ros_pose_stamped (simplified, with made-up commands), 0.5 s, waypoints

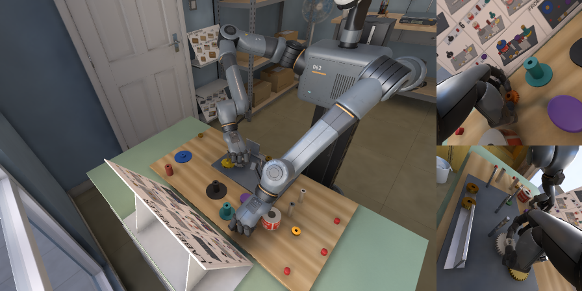R 544 -132 36, 2 2 -100, 47 88 3, 5, tips 17 31 107, 25 59 109, 6 45 64, -13 42 57. L 740 61 18, 0 0 -100, -99 13 0, 12, tips 17 -26 108, 26 -65 109, 6 -44 71, -13 -41 63. Base. Camera 1032 287 662, -52 -57 -64, -70 71 -6
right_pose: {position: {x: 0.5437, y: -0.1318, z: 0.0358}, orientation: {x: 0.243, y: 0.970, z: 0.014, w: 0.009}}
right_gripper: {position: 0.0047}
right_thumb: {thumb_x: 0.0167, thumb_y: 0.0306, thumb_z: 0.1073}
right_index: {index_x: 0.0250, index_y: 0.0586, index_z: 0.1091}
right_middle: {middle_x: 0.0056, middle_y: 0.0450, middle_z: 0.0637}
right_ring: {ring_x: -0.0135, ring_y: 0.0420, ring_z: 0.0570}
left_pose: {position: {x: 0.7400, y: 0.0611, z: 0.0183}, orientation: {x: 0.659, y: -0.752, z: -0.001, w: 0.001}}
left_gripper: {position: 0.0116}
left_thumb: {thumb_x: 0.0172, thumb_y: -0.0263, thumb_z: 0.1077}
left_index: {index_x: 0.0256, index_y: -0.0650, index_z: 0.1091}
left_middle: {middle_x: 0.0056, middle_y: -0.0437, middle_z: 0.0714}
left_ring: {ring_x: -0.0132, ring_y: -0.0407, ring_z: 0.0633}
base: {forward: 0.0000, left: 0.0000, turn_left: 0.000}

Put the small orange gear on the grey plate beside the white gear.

right_pose: {position: {x: 0.5439, y: -0.1319, z: 0.0293}, orientation: {x: 0.243, y: 0.970, z: 0.014, w: 0.010}}
right_gripper: {position: 0.0000}
right_thumb: {thumb_x: 0.0177, thumb_y: 0.0352, thumb_z: 0.1063}
right_index: {index_x: 0.0250, index_y: 0.0538, index_z: 0.1066}
right_middle: {middle_x: 0.0056, middle_y: 0.0450, middle_z: 0.0636}
right_ring: {ring_x: -0.0134, ring_y: 0.0426, ring_z: 0.0565}
left_pose: {position: {x: 0.7400, y: 0.0610, z: 0.0183}, orientation: {x: 0.659, y: -0.752, z: -0.001, w: 0.001}}
left_gripper: {position: 0.0000}
left_thumb: {thumb_x: 0.0180, thumb_y: -0.0300, thumb_z: 0.1060}
left_index: {index_x: 0.0256, index_y: -0.0602, index_z: 0.1070}
left_middle: {middle_x: 0.0056, middle_y: -0.0438, middle_z: 0.0660}
left_ring: {ring_x: -0.0132, ring_y: -0.0407, ring_z: 0.0590}
